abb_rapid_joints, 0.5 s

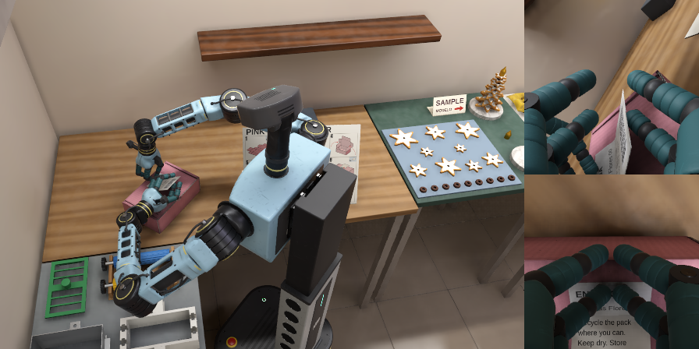R joints 97 -2 -112 54 -75 73 -39, 564 27 94, 9 0 -100, 7 -100 0, 3, tips 19 -10 131, 19 9 131, -19 8 131, -19 -8 131. L joints 38 51 -62 99 -23 43 116, 450 27 136, 7 -100 -1, -64 -4 -77, 23, tips 18 19 131, 19 -19 131, -19 -19 131, -19 19 132. Torso joints 713. Base. Camera -394 762 1351, 37 -57 -73, -82 -57 3
T_ROB_R: MoveAbsJ [97.2,-2.4,-111.5,54.5,-75.3,73.4,-39.5], vmax, fine, tool0;
T_ROB_R: g_MoveTo 2.8;
T_ROB_R: Set_thumb [18.9,-9.7,130.8];
T_ROB_R: Set_index [18.6,9.2,131.0];
T_ROB_R: Set_middle [-18.6,8.5,130.5];
T_ROB_R: Set_ring [-18.6,-8.1,130.5];
T_ROB_L: MoveAbsJ [37.7,50.7,-62.0,99.0,-22.9,43.3,115.7], vmax, fine, tool0;
T_ROB_L: g_MoveTo 22.5;
T_ROB_L: Set_thumb [18.5,19.3,131.1];
T_ROB_L: Set_index [18.6,-19.4,131.2];
T_ROB_L: Set_middle [-18.6,-18.6,131.4];
T_ROB_L: Set_ring [-18.6,19.1,131.7];
Set_torso [713.0];
Set_base [0.0,0.0,0.0];

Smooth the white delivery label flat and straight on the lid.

T_ROB_R: MoveAbsJ [96.4,-2.8,-112.0,53.6,-75.9,72.6,-39.8], vmax, fine, tool0;
T_ROB_R: g_MoveTo 2.7;
T_ROB_R: Set_thumb [18.5,-10.0,130.8];
T_ROB_R: Set_index [18.6,9.7,130.8];
T_ROB_R: Set_middle [-18.6,12.5,132.5];
T_ROB_R: Set_ring [-18.6,-12.8,132.8];
T_ROB_L: MoveAbsJ [28.6,65.4,-55.7,110.2,-16.0,47.0,107.7], vmax, fine, tool0;
T_ROB_L: g_MoveTo 22.6;
T_ROB_L: Set_thumb [18.5,19.2,131.2];
T_ROB_L: Set_index [18.6,-18.7,131.2];
T_ROB_L: Set_middle [-18.6,-18.9,131.4];
T_ROB_L: Set_ring [-18.6,20.1,132.2];
